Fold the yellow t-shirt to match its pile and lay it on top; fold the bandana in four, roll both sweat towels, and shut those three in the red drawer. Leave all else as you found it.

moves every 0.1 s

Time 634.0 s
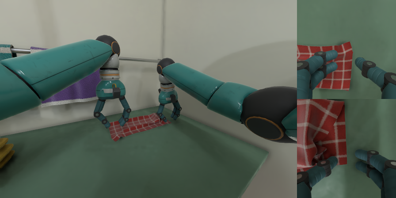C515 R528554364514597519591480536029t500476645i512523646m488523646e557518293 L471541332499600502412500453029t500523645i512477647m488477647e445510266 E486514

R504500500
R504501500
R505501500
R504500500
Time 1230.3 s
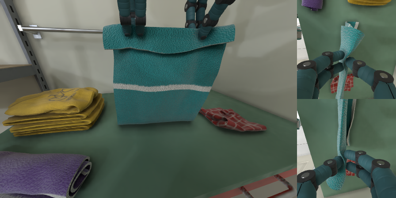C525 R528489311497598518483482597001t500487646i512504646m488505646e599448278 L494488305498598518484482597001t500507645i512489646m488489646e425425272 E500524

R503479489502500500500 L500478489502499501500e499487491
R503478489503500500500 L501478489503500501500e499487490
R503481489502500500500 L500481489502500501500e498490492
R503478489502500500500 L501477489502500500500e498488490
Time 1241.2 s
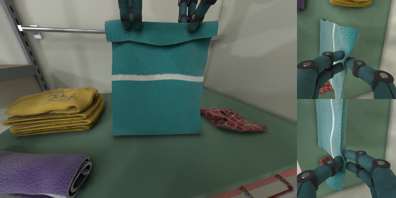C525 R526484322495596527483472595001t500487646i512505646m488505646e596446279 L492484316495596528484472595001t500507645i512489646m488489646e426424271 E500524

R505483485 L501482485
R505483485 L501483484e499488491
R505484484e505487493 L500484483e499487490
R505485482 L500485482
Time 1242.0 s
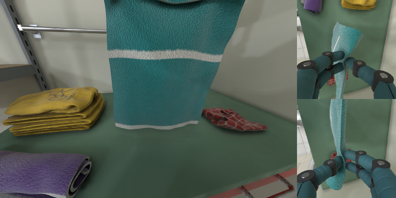C525 R529471306495596527483472595001t500487646i512505646m488505646e601438273 L494470300495596528484471595001t500507645i512489646m488489646e425415265 E500524

L499499496
hold
hold
hold
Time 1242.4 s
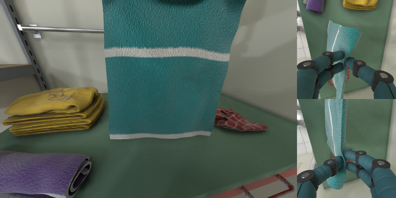C525 R529470305495596527483473595001t500487646i512505646m488505646e601438273 L495470299495596528484472595001t500507645i512489646m488489646e425415264 E500524

hold
hold
B499500500
B492498500
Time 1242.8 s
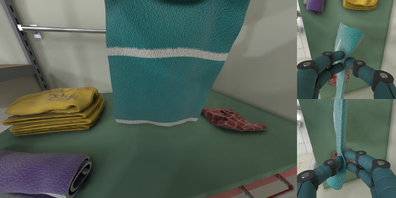C525 R529470305495596527483473595001t500487646i512505646m488505646e601438273 L495470299495596528484472595001t500507645i512489646m488489646e425415264 E500524

R502500500 B478496500
B463493501
B452491501
B446490501
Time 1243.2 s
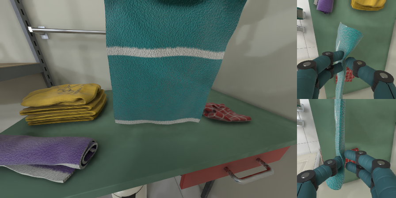C525 R529470305495596527483473595001t500487646i512505646m488505646e601437273 L495470299495596528484472595001t500507645i512489646m488489646e425415264 E500524

B444490500
B448491500
B458493501
B471495501
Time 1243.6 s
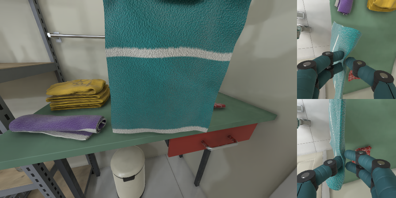C524 R529470305495596527483472595001t500487646i512505646m488505646e601438274 L495470299495596528484471594001t500507645i512489646m488489646e425415265 E500524

B486497500
hold
hold
hold
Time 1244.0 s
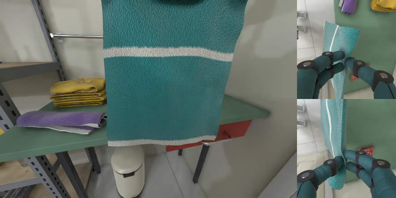C525 R529471305495596527483473595001t500487646i512505646m488505646e601438273 L495470299495596528484472595001t500507645i512489646m488489646e425415264 E500524

hold
hold
hold
hold
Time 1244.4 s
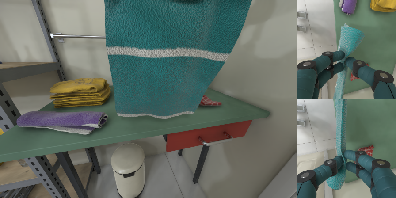C524 R529470305495596527483472595001t500487646i512505646m488505646e601438273 L495470299495596528484472595001t500507645i512489646m488489646e425415265 E500524

hold
hold
R500500499500500500500 L500500499500500500500
hold
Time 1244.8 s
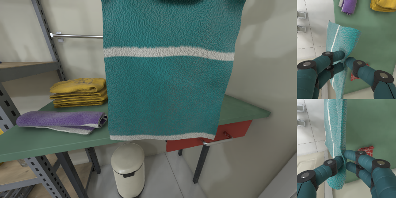C524 R529470305495596527484473595001t500487646i512505646m488505646e601438273 L495470299495596528484472595001t500507645i512489646m488489646e425415265 E500524

hold
hold
hold
hold
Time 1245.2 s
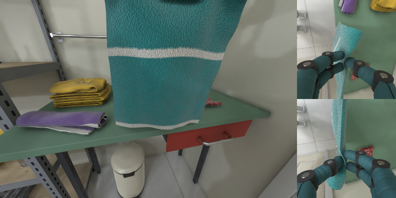C525 R529470305495596527484473595001t500487646i512505646m488505646e601438273 L495470299495596528484472595001t500507645i512489646m488489646e425415264 E500524

hold
hold
hold
hold
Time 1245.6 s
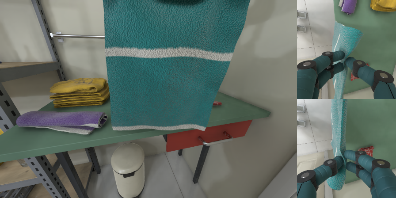C525 R529470305495596527484473595001t500487646i512505646m488505646e601438273 L495470299495596528484472595001t500507645i512489646m488489646e425415265 E500524

hold
hold
hold
hold
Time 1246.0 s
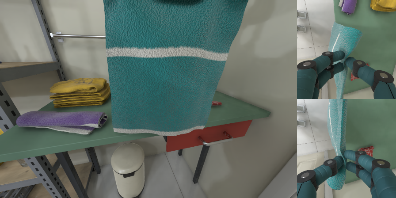C525 R529470305495596527484473595001t500487646i512505646m488505646e601438273 L495470299495596528484472595001t500507645i512489646m488489646e425415264 E500524

hold
hold
hold
hold
